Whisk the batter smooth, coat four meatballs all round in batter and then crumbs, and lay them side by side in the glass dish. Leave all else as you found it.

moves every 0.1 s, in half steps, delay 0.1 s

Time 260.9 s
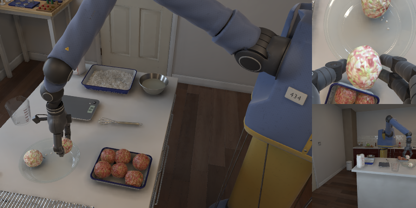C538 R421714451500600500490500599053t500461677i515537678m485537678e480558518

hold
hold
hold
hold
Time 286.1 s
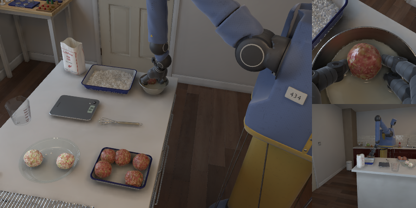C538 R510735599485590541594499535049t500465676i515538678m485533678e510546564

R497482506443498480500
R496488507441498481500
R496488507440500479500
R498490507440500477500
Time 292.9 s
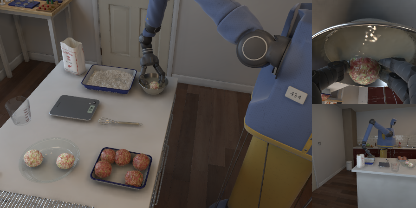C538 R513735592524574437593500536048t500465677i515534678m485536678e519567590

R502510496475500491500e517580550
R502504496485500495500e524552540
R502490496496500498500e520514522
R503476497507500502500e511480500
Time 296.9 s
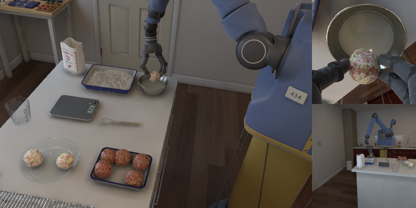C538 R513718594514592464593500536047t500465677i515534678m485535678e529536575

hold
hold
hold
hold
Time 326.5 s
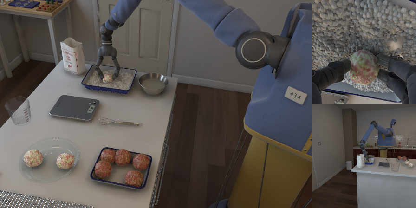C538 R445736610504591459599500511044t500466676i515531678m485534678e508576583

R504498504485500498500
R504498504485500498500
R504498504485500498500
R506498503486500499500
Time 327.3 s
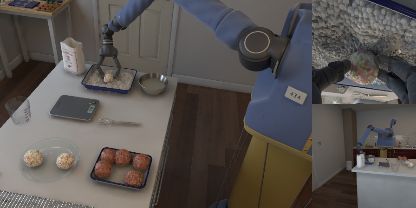C538 R447736612506580440599500511044t500466676i515531678m485534678e519593599

R503498503487500498500
R504496504487500498500
R506496503485500498500
R506498503485500498500
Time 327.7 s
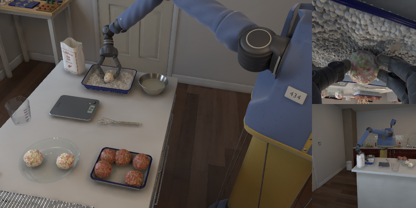C538 R447736613507573432599500511044t500466676i515531678m485534678e525603606

R504500502485500498500e525572524
R506498500490500498500
hold
R502496496500500500500
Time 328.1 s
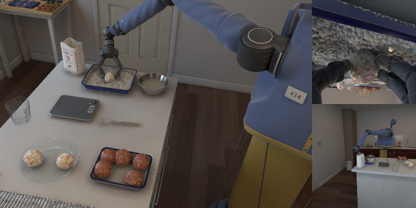C538 R448736614508567426599500511044t500466676i515531678m485534678e529609609

hold
hold
hold
hold
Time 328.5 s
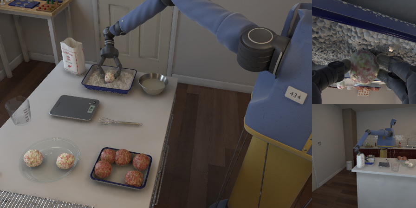C538 R447737614508567426599500511044t500466676i515531678m485534678e529610609

hold
R502494493
hold
hold
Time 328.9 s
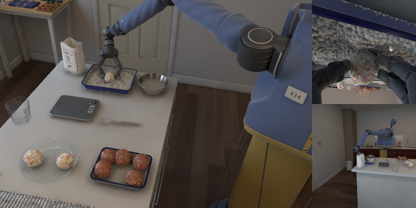C538 R447736613508567426599500511044t500466676i515531678m485534678e529609609

hold
hold
hold
hold
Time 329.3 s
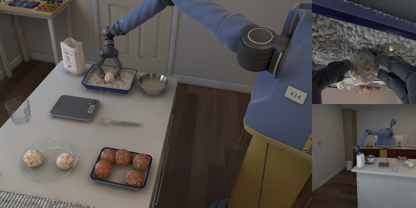C538 R447736613508567426599500511044t500466676i515531678m485534678e529609609

hold
R502494496t500501500i500502500m500501500
R502492496t500488501i500513501m500511500
R503492497t500477501i500523500m500521500
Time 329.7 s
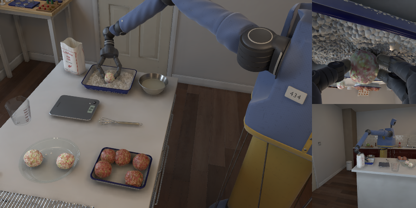C538 R447736613508567426599500511049t500464677i515534678m485537679e529609609

R503492497t500476500i500524500m500521500
R502492496t500484499i500516499
R503490494507504502500t500493499
R503490494514506501500
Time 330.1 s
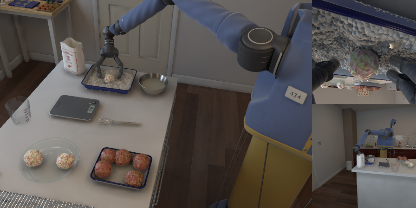C538 R447735613507568427600500510093t500441677i515557678m485557679e529606609

R503488494517508501500
R502488493518508502500
R502490496518508502500
R502490496518508499500
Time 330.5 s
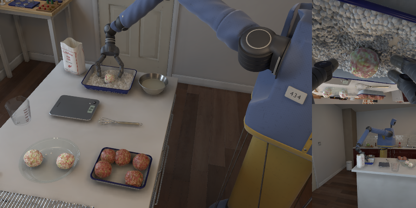C538 R448734613503577437600500504094t500441676i515557678m485557679e526592604

R502490496518508499500
R503490494518508499500e482462475
R502490493518508499500e484466477
R503488494520508501500e478464471
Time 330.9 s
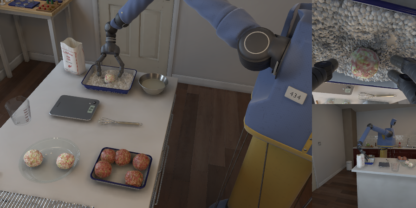C538 R448733613500585448600499498094t500441676i515557678m485557679e522580598

R502488496520508501500e474466467
R502490496518508499500e476472468
R502490493518510499500e476474468
R502490496523510498500
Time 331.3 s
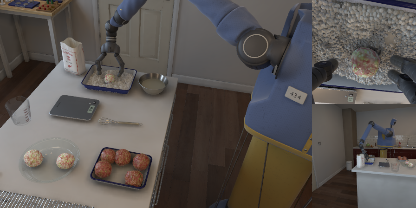C538 R448731612497592460600500492094t500441676i515557678m485557679e518569590

R502488493527510497500
R502486493527512497500
R502488493527512497500
R500490494526512495500
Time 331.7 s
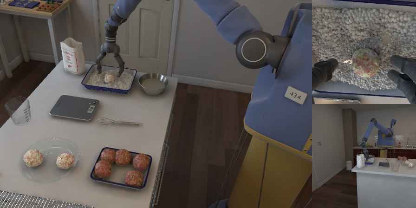C538 R448729612496598479599500483094t500441676i515557678m485557679e514559579

R500488494527512494500
R502490493533514491500
R500490492539516489500
R499492490541518489500
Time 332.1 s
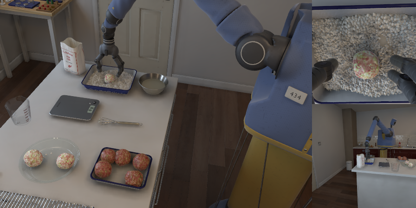C538 R448728612501600503596499473094t500441676i515557678m485557679e507552567

R500492492540518487500
R502496493539518486500
R500498494539518483500
R499502493539518483500
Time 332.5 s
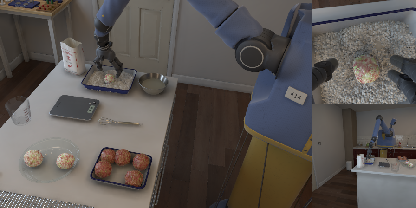C538 R448727611513594530592500461094t500441676i515557678m485557679e497554553

R499502493537518482500
R500502497533514483500
R501500499527512485500
R503500497523512487500
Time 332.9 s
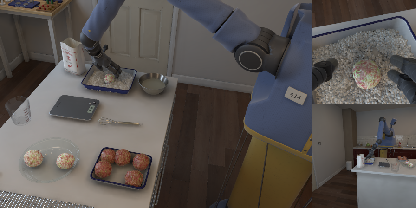C538 R447727611528583549587500451094t500441676i515557678m485557679e486564544

R503500497520512487500
R501500499520510487500
R501500499523510487500
R501500499522510488500
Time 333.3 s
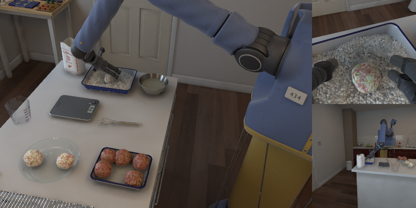C538 R447727610540571558583500444094t500441676i515557678m485557679e479576538

R503500500519510488500
R503498500515508489500
R503500500512506489500
R503498500513506491500
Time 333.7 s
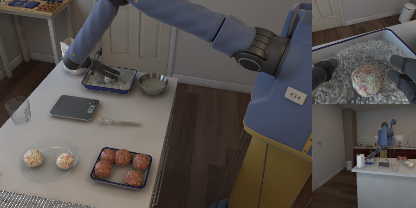C538 R447727610549560563579500439094t500441676i515557678m485557679e474588535

R504498499510504493500
R506498500504502496500
hold
hold
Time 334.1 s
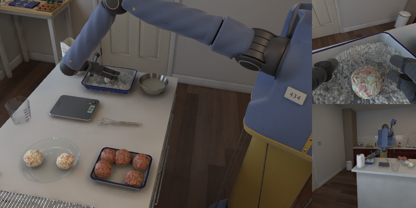C538 R447728610552556564578500437094t500441676i515557678m485557679e472594534

hold
hold
hold
hold
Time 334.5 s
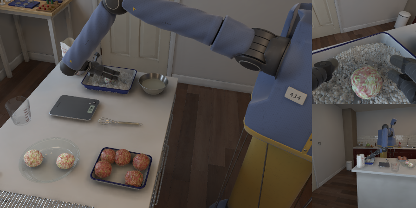C538 R447728610552556565578500437094t500441676i515557678m485557679e472594533

hold
hold
hold
hold
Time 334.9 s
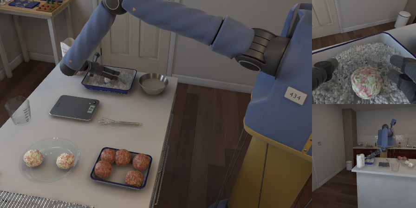C538 R447728610552556565578500437094t500441676i515557678m485557679e472594533

hold
hold
hold
hold
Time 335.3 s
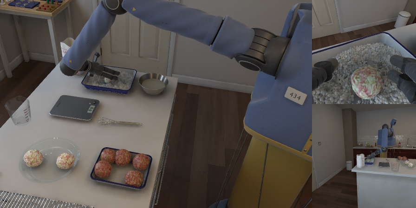C538 R447728610552556565578500437094t500441676i515557678m485557679e472594533

hold
hold
hold
hold
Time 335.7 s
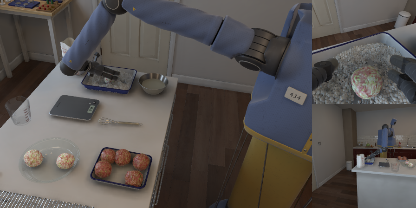C538 R447728610552556565578500437094t500441676i515557678m485557679e472594533

hold
hold
hold
hold
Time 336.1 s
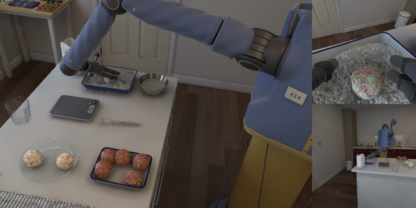C538 R447728610552556565578500437094t500441676i515557678m485557679e472594533

hold
hold
hold
hold
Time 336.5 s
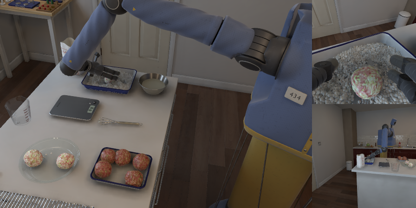C538 R447728610552556565578500437094t500441676i515557678m485557679e472594533

hold
hold
hold
hold
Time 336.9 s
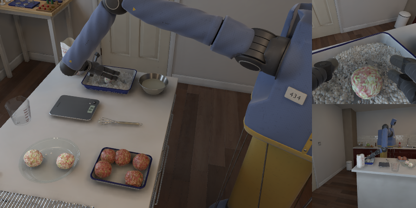C538 R447728610552556565578500437094t500441676i515557678m485557679e472594533

hold
hold
hold
hold
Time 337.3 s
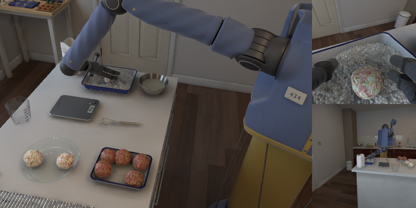C538 R447728610552556565578500437094t500441676i515557678m485557679e472594533

hold
hold
hold
hold
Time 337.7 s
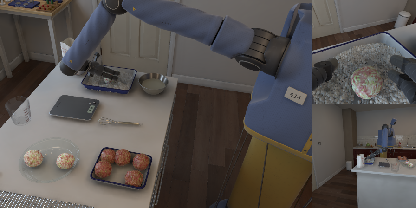C538 R447728610552556565578500437094t500441676i515557678m485557679e472594533

hold
hold
hold
hold
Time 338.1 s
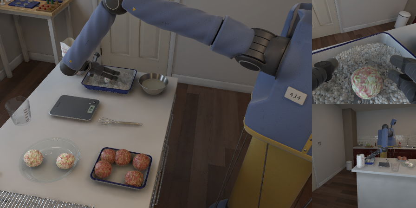C538 R447728610552556565578500437094t500441676i515557678m485557679e472594533

hold
hold
R502504490t500507500i500494500m500495499
R499514482t500513500i500488500m500489499
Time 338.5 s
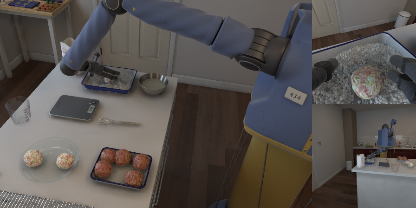C538 R447728609552556565578500437093t500442676i515557678m485557678e472594533

R501528483i500488500m500489500
R502538490t500512500i500488500m500488500
R504536496t500511500i500488500m500488500
R504526499t500511500i500488500m500488500
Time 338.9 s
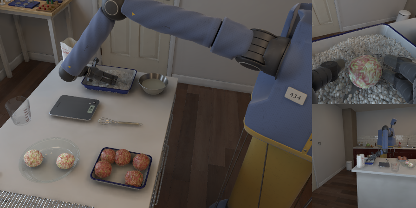C538 R446736607553555565578500437063t500457677i515542678m485543678e471602534

R503510500t500512500i500488500m500488500
Rt500511500i500489500m500488500
Rt500503499i500498499m500498499
R506498500t500506498i500496499m500496499
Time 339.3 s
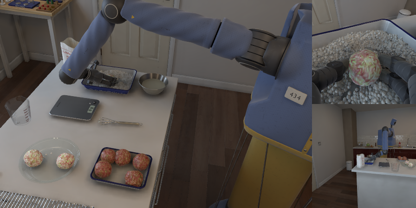C538 R446738606552556565578500437049t500464677i515534678m485536679e471603534

Rt500506498i500496499m500495499
hold
hold
hold
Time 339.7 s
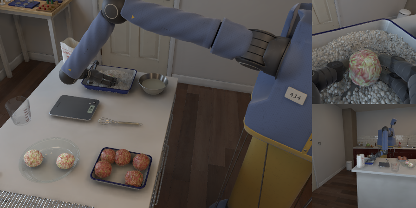C538 R446738606552556565578500437048t500464676i515534678m485536678e471604534

hold
hold
hold
R506496500499500501500
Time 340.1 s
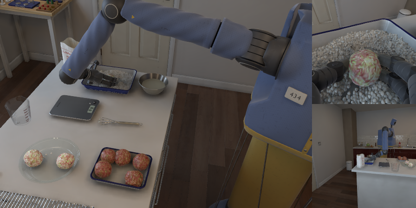C538 R446738606552556565578500437048t500464676i515534678m485535678e471603534

R506494500494502505500e500496500
R507494499490504510500e504480504
R507494499487504512500e508468509
R510494499485506514500e511464512
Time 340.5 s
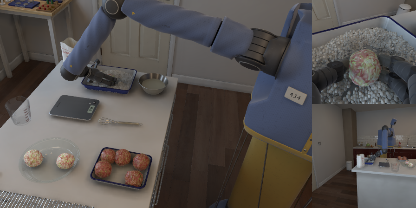C538 R447738606550562560576500435047t500464676i515533678m485535678e472596535

R510494499484506515500e514462517
R510496499484506515500e514466517
R507494499484506515500e514466515
R507494499484506512500
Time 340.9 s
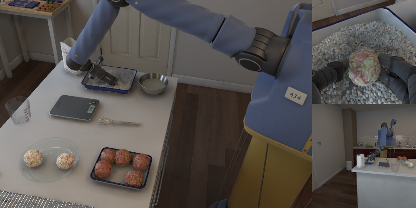C538 R448737606546573550573501432047t500464676i515533678m485534678e476585537

R510494499482506516500e518464519
R511494500479506522500e522452521
R513492499476508525500e527450526
R513494499475510523500e529460531
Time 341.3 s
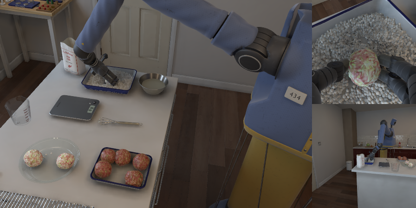C538 R449737605537585537570501428047t500464676i515533678m485534678e481572541

R516496499472510529500e533458535
R516494499468512536500e540452540
R520494498466514540500e542460545
R523494498464516544500e538474547
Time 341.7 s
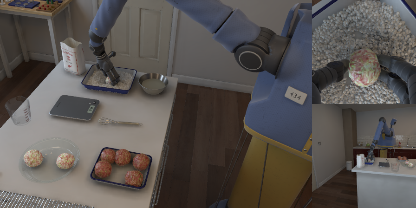C538 R451737605518597515563501422047t500465676i515533678m485534678e490560547

R523496498464516547500e529492546
R523498498464516550500e518512546
R523500498466516551500e505538544
R526500498467518553500e505554555
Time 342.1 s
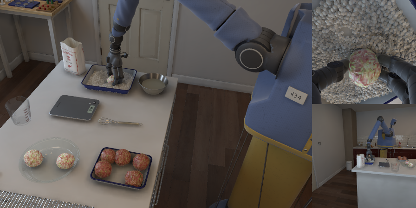C538 R455737603484598491553501415046t500465676i515533678m485534678e494558554

R524502497468516554500e514568577
R523502495470516556500
R523504495473516556500
R520504495477514552500
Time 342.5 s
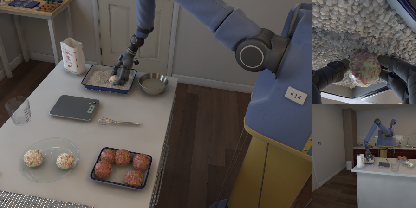C538 R458737602446581476541500409046t500465676i515533678m485534678e498571570

R514504495483510538500
R509504495491506522500e502570534
R504502496497502511500
hold
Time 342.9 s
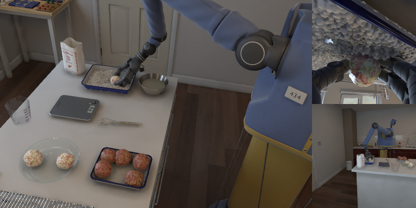C538 R460737601431568473536500407046t500465676i515533678m485534678e499583577

hold
hold
hold
hold
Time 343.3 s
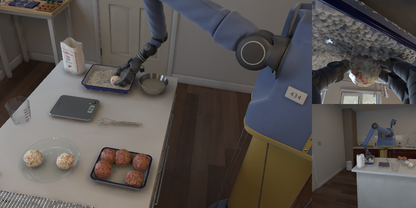C538 R460737602431567473536500407046t500465676i515533678m485534678e499584577

R500500500
hold
hold
hold
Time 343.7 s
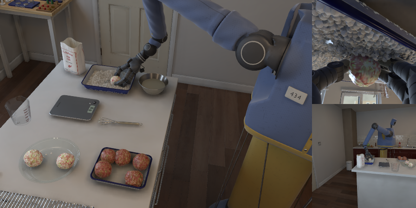C538 R460738602431567473536500407046t500465676i515533678m485534678e499584577

hold
hold
R501498499
hold
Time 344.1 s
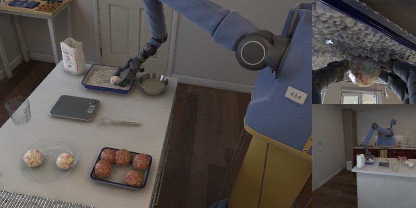C538 R460738602431567473536500407046t500465676i515533678m485534678e499584577

Rt500503500i500498500m500498500
R501496499t500494500i500507500m500507500
R501494499t500482501i500519501m500518500
R501494499t500477500i500524500m500522500
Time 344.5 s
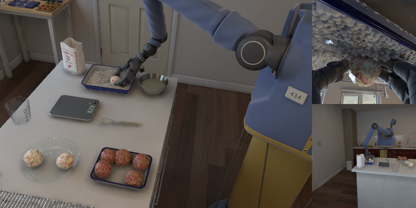C538 R460737602431567473536500407058t500459677i515539678m485540678e499584577

R501494499t500481500
R501492499
R501490499502498496500
R500486497508490485500t500499500
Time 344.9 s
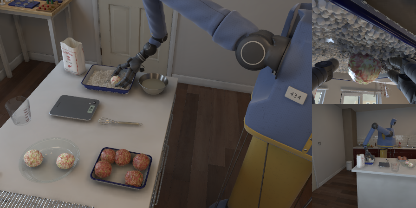C538 R460737602432568473537500407094t500441677i515557678m485557679e499583577

R497482497514482471500
R496478498521476461500e506414459
R494476497526472457500e498420448
R494476497527472456500e496426443
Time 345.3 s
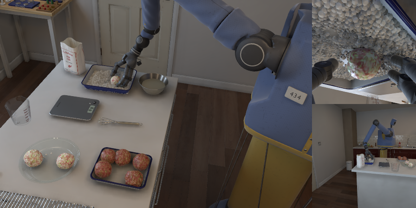C538 R459734602455585474552501414094t500441677i515558678m485557679e500565568

R494478497531470454500e502430449
R493478496536470453500e506436454
R493476496538468453500e499450452
R493480493543468458500e486472450
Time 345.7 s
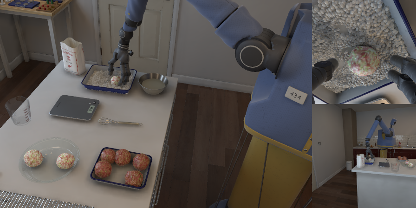C538 R459730602489599490570501429094t500441677i515558678m485557678e502550558

R496484493544470462500e475490450
R497488491545470463500e465510453
R497492491548470466500e459528459
R497498491551468469500e456546470
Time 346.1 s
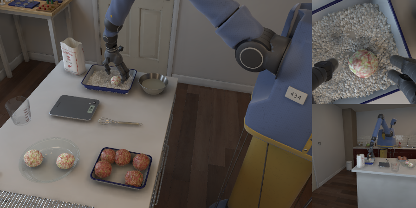C538 R458728601513597522585501447094t500441677i515558678m485557678e497548548

R500500492551468472500e454562483
R502500493549472476500e453574497
R503500494547474480500e456582505
R504502496546474485500
